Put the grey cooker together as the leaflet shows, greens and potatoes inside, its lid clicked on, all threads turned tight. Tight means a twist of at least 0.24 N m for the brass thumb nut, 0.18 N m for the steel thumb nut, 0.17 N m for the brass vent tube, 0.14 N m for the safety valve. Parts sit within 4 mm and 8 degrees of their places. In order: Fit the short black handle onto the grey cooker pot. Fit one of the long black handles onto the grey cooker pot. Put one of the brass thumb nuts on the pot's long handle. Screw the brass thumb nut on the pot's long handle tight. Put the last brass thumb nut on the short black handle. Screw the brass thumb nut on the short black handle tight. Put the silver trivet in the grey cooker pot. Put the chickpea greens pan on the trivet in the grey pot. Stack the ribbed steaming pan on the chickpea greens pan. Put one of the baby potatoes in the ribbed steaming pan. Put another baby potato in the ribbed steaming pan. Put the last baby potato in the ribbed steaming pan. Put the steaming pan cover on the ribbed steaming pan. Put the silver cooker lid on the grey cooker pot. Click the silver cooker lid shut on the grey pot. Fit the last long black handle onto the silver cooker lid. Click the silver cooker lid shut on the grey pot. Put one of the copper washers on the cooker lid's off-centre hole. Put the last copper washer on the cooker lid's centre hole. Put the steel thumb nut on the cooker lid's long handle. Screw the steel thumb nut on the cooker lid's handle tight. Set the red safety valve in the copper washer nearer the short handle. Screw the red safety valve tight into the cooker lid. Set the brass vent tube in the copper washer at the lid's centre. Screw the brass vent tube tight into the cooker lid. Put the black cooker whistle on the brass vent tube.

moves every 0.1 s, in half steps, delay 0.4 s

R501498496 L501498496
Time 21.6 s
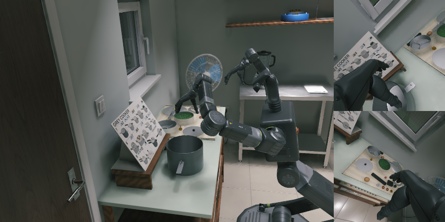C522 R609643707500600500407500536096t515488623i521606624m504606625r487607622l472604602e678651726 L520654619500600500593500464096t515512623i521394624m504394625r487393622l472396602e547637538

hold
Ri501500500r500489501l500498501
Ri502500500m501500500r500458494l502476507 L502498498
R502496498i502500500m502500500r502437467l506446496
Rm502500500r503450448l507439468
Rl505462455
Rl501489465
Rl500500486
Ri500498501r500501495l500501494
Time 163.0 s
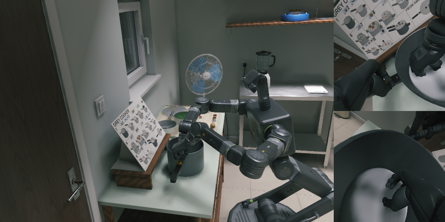C522 R510723581507599512453514413030t515523624i524567624m506569624r490541566l479539560e546666669 L506695551500600501598500482000t509463622i520467618m507455563r490457556l478458551e580662487

Ri500505502m500504502 Lt507476487i503508493
Ri501505502 L490486501t506482491i502500499m500500501r500501501l500501501
Ri501506502 L490470501500498500500t504502499i498478510m500501505r500502504l501502504
Ri501507502m501504502 L488464500500482502500t502521502i496459512m500501508r500501506l500501505
L494478501500462500500t502528505i497457511m500499507r500501506l500501505
Ri501508502m500505502 L498490500498448500500t503526505i499465508m500500506r500501503
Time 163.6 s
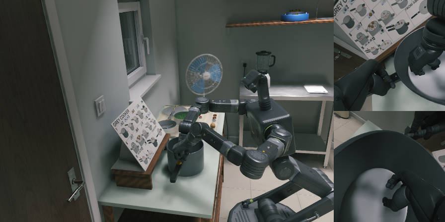C522 R510723581507599512453514413029t515523624i523566625m506569625r490541566l479539560e546666669 L507695551501600501598500482000t511457621i521472614m507455563r490457556l478458551e580662487

Ri501509503m500505503 L498496500498440500500t502512501i500485501r500500502
L496498499498436500500t501503500i499496499r500500502l501500502e474476531
Ri501510503 L496498499500438500500t501501500
Ri501511502 L496496499500440500500t501500501r500500502
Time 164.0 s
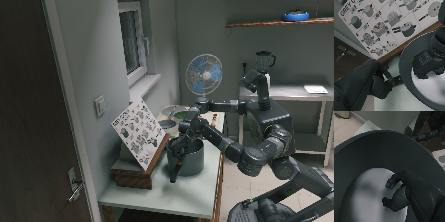C522 R510723581507599512453514413030t515523624i523567625m507569625r490541566l479539560e546666669 L505690551500600501600500494009t511471622i518439625m507456570r490458561l478460556e578659489

Rm500505502 L498498500498444500500i499500500l500501501
Ri501512501 L498500502498456500500t501499500r500501501
Ri501513501m500506502 L498500502498468500500t501499500r500501501
L498500502500482498500i499501500
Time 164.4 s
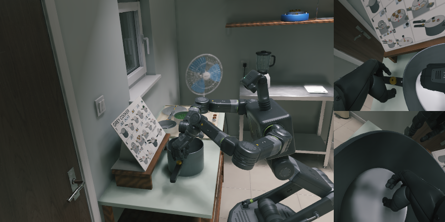C522 R510722581507599512453514413030t515523624i523567626m507570625r490541566l479539560e546666669 L505689550500600501593500537027t513482623i517425626m507456574r490459564l479460558e573655495

R504540515i501513502
Rm499505503
Ri502514502 L498500502498500500500
hold
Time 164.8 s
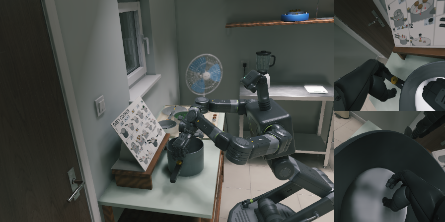C522 R510723582507599512453514413031t515523624i523568625m507570625r490541566l479539560e546666669 L505689550499600500576500565026t514481624i516425626m507456574r490460566l478461559e568653501

hold
Ri502515502
Ri502515503
hold
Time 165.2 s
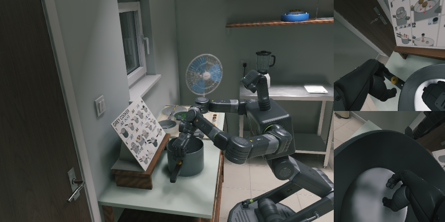C522 R510723582507599513453514413031t515523624i523568625m506571625r490541566l479539560e546666669 L505689550500600500574500567026t514481624i515426626m507456574r490460566l478461559e567653502

Ri502516503
Rm500504503
Rm500504503 L498500500
hold
Ri503517501
hold
L496502499
Ri502518501
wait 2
Ri502518502 Li500502500
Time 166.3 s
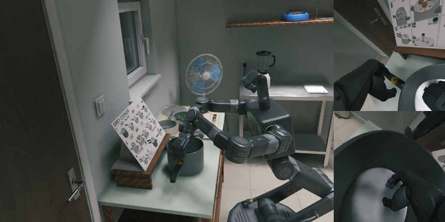C522 R510722582507599513453514413032t515523624i524569625m506571625r490541566l479539560e546665670 L505689550500600500574500567026t514481624i515426626m507456574r490460566l478461559e567653502

L496502501t501499500
Ri502518502m500503503 L492506499t502489499i501511498m500500499r500500499l501500499
L490508499t501497501i500503500m500500501r500500501l501500500
L490510499t500494499i500507498m500501500r500500499
Ri502519502 L492510499t499502501i499497501m500500501r500500501l500500501
L494512499t500501500
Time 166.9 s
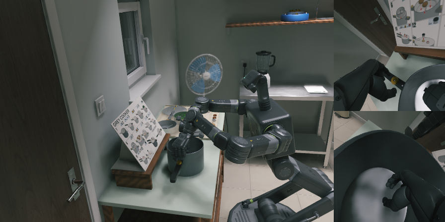C522 R510722582506599513453514413032t515523624i524570625m506571625r490541566l479539560e546665670 L505689550500600500574500567025t514481624i515427626m507456574r490460566l478461559e567653502

L496510499
Ri502519501m500503502 L498512502t500501500
L498512502e502498498
Rm500502502 L498512500
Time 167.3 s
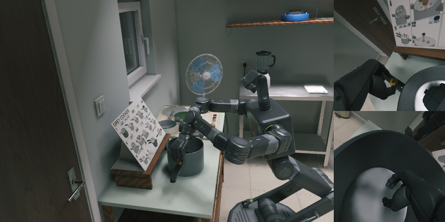C522 R510722582506599513453514413032t515523624i524569625m506571625r490541566l479539560e546665670 L503691549500600500574500567015t515475624i515434624m507457574r490460566l479461559e567654502

Ri502520501 L498506500
hold
hold
hold
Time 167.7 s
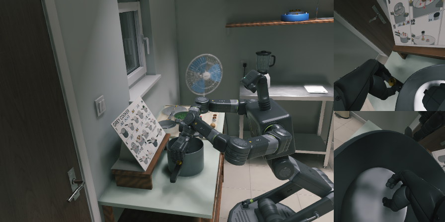C522 R510722582507599513453514413032t515523624i524570625m506571625r490541566l479539560e546665670 L503693549500600500574500567019t515477624i515430626m507456574r490460566l479461560e566655502

hold
Rm500501502
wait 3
L498502502t500496500i500505500
Ri502521501 L500504502t500495500i500506500
Lt500495500i500507500
Ri502521502 Lt500495500i501507500
Lt500496500i500502499
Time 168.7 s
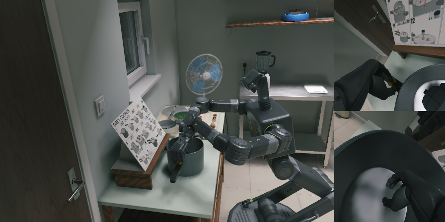C522 R510722582506599513453514413032t515523624i524570625m506571625r490541566l479539560e546665670 L503694549500600500574500567019t515477624i515430626m507456574r490460566l479461560e567655502

Rm500501502 Lt500494498i501509497r500500499
Lt502482494i504522492m500500497r500500497l500499498
Rm500500502 Lt503470487i506533485l501500497
Lt504467486i507535483m500500497r500500497l501500497
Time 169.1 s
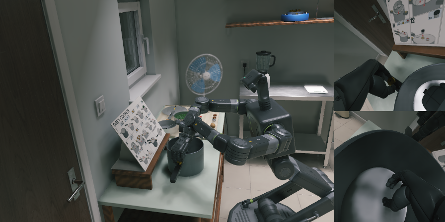C522 R510722582506599513453514413032t515523624i524570625m506571625r490541566l479539560e546665670 L503694549500600500574500567011t515472625i515435627m507456574r490460566l479461560e567655502

Ri502522501 Li506535483m500500497r500500497l501500497
L498500502500506500500m500500497r500500497
Rm500501501 L498500502500512500500m500500497r500500497l500500498
L500500500500520500500m500500497r500500497l500500498
Rm500502501 L498500502500526500500
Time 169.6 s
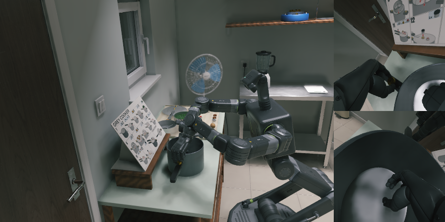C522 R510722582507599513453514413032t515523624i524570626m506570626r490541566l479539560e546665670 L503694549500600500574500567008t515470624i515437625m507456571r490460563l479461557e567655502

L498500502500530500500m500500497r500499497l500499498
L498500502502530500500
Ri502522501 L498500502502528500500m500500497l500499498
L497500504500526500500
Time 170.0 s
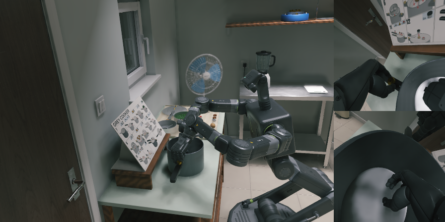C522 R510722582507599513453514413032t515523624i524570625m506570626r490541566l479539560e546665670 L503694549500600500580501560008t517470624i515437625m507456567r490460559l479461554e568656500

L497500504500524500500t498468486m500499498r499499499l500499499
L497500504500522498500
Ri502523501 L497500504500518498500
L498500500500512500500t497469486r500498499
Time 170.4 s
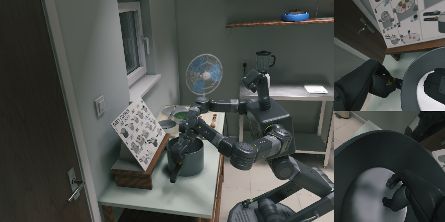C522 R510722582507599513453514413032t515523624i524570625m506570626r490541566l479539560e546665670 L503694549499600500590500543008t520470624i515437625m507456564r491459557l479459552e571657496

L498500498500508500500
L498500498500506500500
Rm501502501 L498500498500506500500
L498500498500508500500
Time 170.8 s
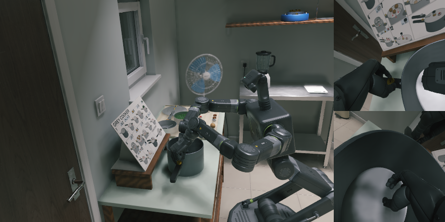C522 R510722582507599512453514413032t515523624i524570625m506570626r490541566l479539560e546665670 L503694550500600500596500529008t519469624i515438625m507455563r490458556l478459551e573658494

L498500498500514498500
Ri502522501 L498500498500518498500t496469486i507534482e512496489
L499500496500520498500
L499500496500520500500
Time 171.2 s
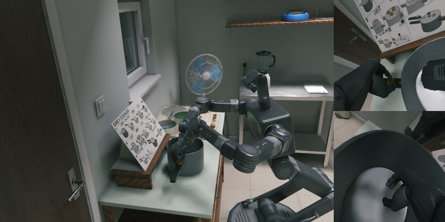C522 R510722582507599512453514413032t515523624i524571625m506571626r490541566l479539560e546665670 L503694550499600500597501524007t519469624i515438625m507455563r490457556l478459551e574659493

Rm500501501 L499500490500516500500
Ri501521501m499501500 L500500488500510500500i506531484
Ri501520501 L498500488500506500500
Rm499500500 L497500490498506498500
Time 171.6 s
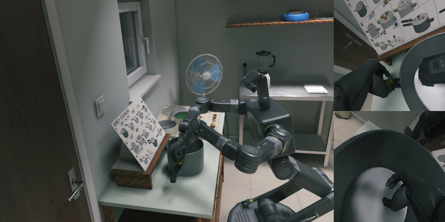C522 R510722582507599512453514413033t515523624i524571625m507571626r490541566l479539560e546665670 L503694551500600500599500511005t517467623i516440625m507455563r490457556l478459551e575659492

L498500488498506498500
L498500488500506500500
Ri501519501 L498500484500510500500t501473487i505526486
Ri501516501m500499500 L498502486498516500500t501477489i505522488
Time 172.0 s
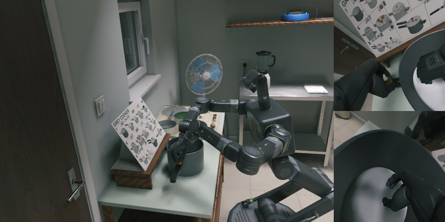C522 R510722582507599512453514413033t515523624i524572625m506572625r490541566l479539560e546665670 L503694551499600501600501503005t518467623i516441624m507455563r490457556l478459551e577660490

Ri501515502 L496502485498520500500
Ri500514502 L496502485498520498500t496504504i499494504m499502512r500503511l501502509
Ri500513502 L496502485500520498500t496502503i499495503
Ri500512501 L496504485500520500500t495501503i499497503
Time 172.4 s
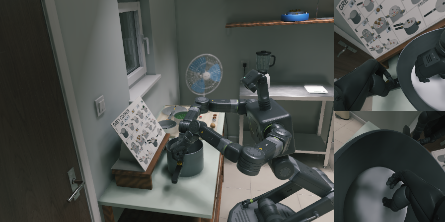C522 R510722582507599512453514413035t515523624i524575625m506571625r490541566l479539560e546666670 L503694551499600501600501495000t519459621i518450622m507455563r490457556l478459551e577660489

L496506485498520500500t494498501i499497501r500500502
Ri501512501 L496506487498520498500i500503499
Ri501511501 L493506489498520498500t494488495i503516493m500500498r500500498l500500498
L493506489500520500500t496478488i506528486m500500497r500500497
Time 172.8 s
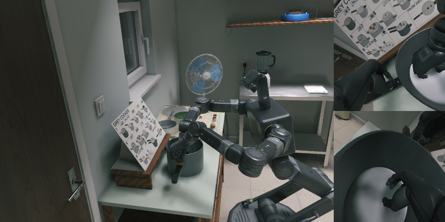C522 R510722582507599511453513413034t515523624i524574626m506571625r490541566l479539560e546666670 L503694551499600501598501480000t521459623i516445625m506457573r490460565l479461559e579661488

Ri500510501 L493506489500520500500t497472483i507532481m500500497r500500497l501500497
R503542510i500509501 L495504489500520498500m500500497r500500497
L497504490498514498500t496477487i507531482m500500497r500500497l501500498
L499502492m500500497r500500497l500500498
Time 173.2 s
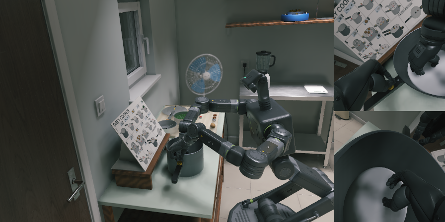C522 R510722582507599511453513413034t515523624i524573626m506571625r490541566l479539560e546666670 L503694551500600500594500465000t523455623i516447625m506457573r490460565l479461559e579663487

Ri500509501 Lm500500497r500500497l500500498
Lm500500497r500500497l500500498
Ri500508501 Lm500500497r500499497l500499498
Rm501500500 L501494492t496483490i505526485m500500499r500500499l500500499
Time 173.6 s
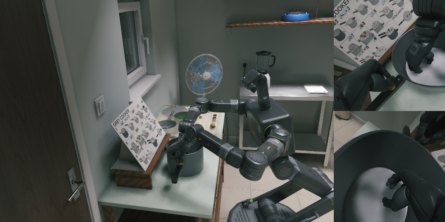C522 R510722582507599512453514413033t515523624i524572626m506571625r490541566l479539560e546666670 L502694550500600500589501454000t525449620i517448624m506457570r490460561l479460556e580664487

Ri500507502 L501476492500496500500t493501498i502508495m500500502r500500502l500500502e502484500
L499468492500482500500t490524503i499486500m500500505r500500506l500501506
L501478496500462498500t490530504i498477502m500500504l500501505
L500492502498446498500i498479502r500500503l500500504
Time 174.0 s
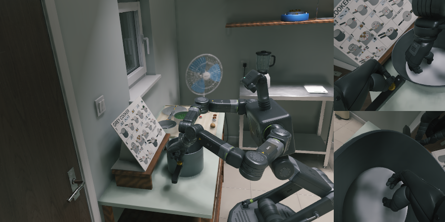C522 R510723582507599512453514413033t515523624i524572625m506570625r490541566l479539560e546666670 L502694550500600500588500453000t525449621i517448625m506456566r490460558l479460553e580664487

Ri501508503 L499498504498438500500m500500502r500500502
Rm500502501 L499498504500434500500t499504500m500500502r500500502
L500500502500434500500m500500502e478476525
Ri500507502m499500500 L498500502500434500500m500500502
